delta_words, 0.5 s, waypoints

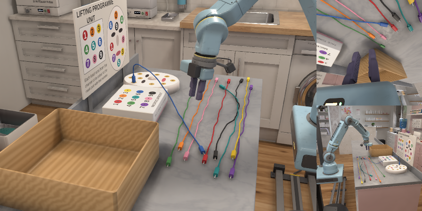R 114 397 879, -14 99 -9, 57 0 -82, 20. Base. Camera 554, 0 44 90, 100 0 0

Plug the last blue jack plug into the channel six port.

R right 20 down 66 near 41 tipnear 11 ccw 35 tipleft 8
